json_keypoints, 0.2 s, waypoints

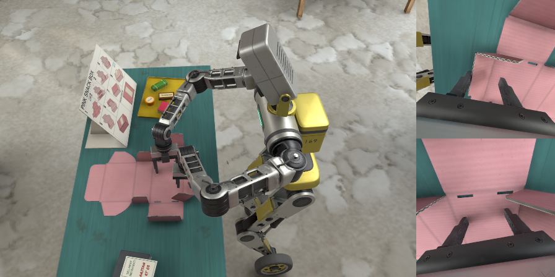R 482 -29 16, -1 19 -98, -100 -6 0, 80. L 402 85 56, 5 0 -100, 100 -8 5, 60. Base. Camera 386 942 1422, -5 -62 -78, -100 10 -1
{"right": {"points": [483.6, -52.5, 134.1, 532.2, -26.1, 16.4, 432.5, -32.6, 16.2]}, "left": {"points": [395.5, 85.3, 175.5, 441.5, 82.0, 57.7, 361.6, 88.2, 53.6]}, "base": [0.0, 0.0, 0.000]}

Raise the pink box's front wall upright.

{"right": {"points": [483.6, -52.6, 119.0, 532.1, -26.2, 1.3, 432.5, -33.0, 1.1]}, "left": {"points": [416.8, 82.9, 183.5, 463.1, 79.5, 65.8, 383.5, 85.4, 61.5]}}
